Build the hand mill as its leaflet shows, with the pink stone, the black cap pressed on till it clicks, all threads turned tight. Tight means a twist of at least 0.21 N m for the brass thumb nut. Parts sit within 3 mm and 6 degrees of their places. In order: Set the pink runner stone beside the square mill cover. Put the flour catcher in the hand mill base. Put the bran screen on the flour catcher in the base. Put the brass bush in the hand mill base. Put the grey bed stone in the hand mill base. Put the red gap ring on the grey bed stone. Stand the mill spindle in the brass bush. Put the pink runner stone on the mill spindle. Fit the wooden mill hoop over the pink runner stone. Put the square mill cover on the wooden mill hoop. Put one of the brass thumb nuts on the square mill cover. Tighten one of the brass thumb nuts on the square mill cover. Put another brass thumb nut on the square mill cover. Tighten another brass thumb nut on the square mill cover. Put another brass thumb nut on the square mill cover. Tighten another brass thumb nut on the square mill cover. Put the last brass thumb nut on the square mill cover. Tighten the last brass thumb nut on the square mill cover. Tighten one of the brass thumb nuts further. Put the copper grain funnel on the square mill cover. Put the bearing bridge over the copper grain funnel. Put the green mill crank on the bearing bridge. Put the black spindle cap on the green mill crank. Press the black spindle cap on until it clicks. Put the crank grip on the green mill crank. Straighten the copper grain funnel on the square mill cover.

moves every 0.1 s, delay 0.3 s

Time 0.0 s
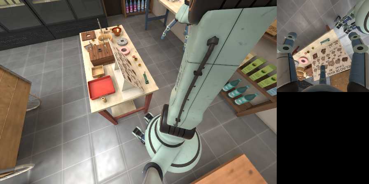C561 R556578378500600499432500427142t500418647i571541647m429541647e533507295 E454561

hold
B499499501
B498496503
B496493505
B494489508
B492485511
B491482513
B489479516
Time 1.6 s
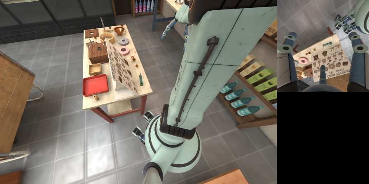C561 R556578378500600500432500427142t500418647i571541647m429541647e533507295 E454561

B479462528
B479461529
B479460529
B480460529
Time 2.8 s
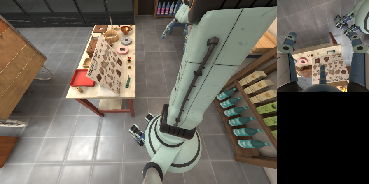C561 R556578378500600500432500427142t500418647i571541647m429541647e533507295 E454561

B488479516
B490482513
B492485511
B494489509
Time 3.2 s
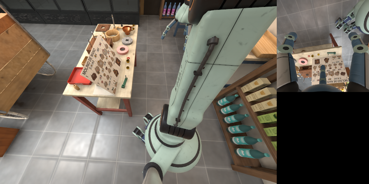C561 R556579378500600499432500427142t500418647i571541647m429541647e533507294 E454561

B496492506
B498496503
hold
B501499501
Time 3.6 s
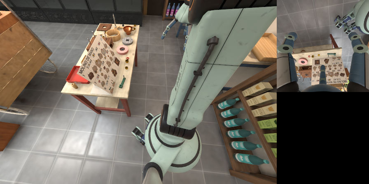C561 R556579378500600499432499427142t500418647i571541647m429541647e533507294 E454561

B502496502
B502494503
B503492504
B504491504
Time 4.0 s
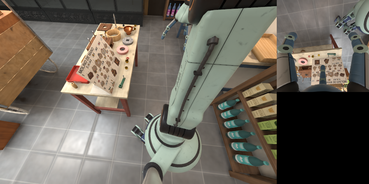C561 R556578378500600500432500427142t500418647i571541647m429541647e533507295 E454561

B504489505
B505487507
B506485508
B507484508
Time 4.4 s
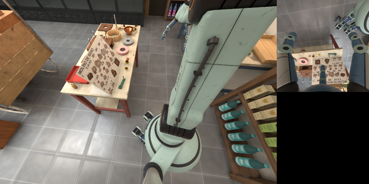C561 R556578378500600500432500427142t500418647i571541647m429541647e533507295 E454561

B508482509
B508480510
B509479511
B510477512
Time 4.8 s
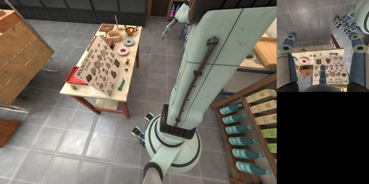C561 R556578378500600500432500427142t500418647i571541647m429541647e533507295 E454561

B511476512
B511474513
B511473514
B512472514
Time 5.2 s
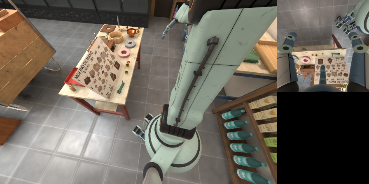C561 R556578378500600500432500427142t500418647i571541647m429541647e533507295 E454561

B513470515
B513469516
B514468517
B514467517
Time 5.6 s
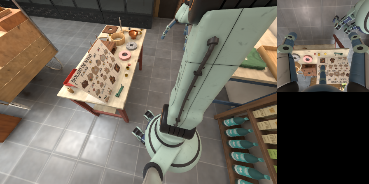C561 R556578378500600500432500427142t500418647i571541647m429541647e533507296 E454561

B515465517
B515464518
B516464518
B516463519
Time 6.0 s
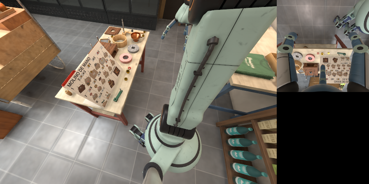C561 R556578378500600500432500427142t500418647i571541647m429541647e533507295 E454561

B516463519
B517462520
B517461520
B517460520
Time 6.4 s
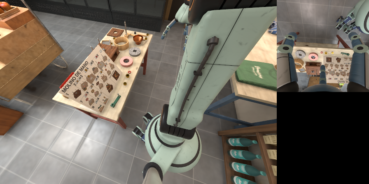C561 R556578378500600500432500427142t500418647i571541647m429541647e533507295 E454561

B517460520
B518460520
B518460521
B517460521
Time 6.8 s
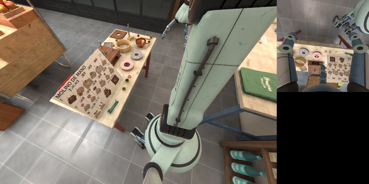C561 R556578378500600500432500427142t500418647i571541647m429541647e533507295 E454561

B517460520
B518459520
B518460520
B517460521
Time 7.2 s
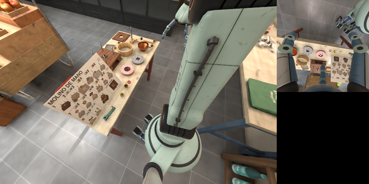C561 R556579378500600499432500427142t500418647i571541647m429541647e533507294 E454561

B517461521
B517461520
B517461519
B516462519
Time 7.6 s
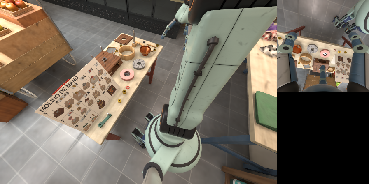C561 R556579378500600499432500427142t500418647i571541647m429541647e533507294 E454561

B516462519
B516464519
B516464519
B515464518
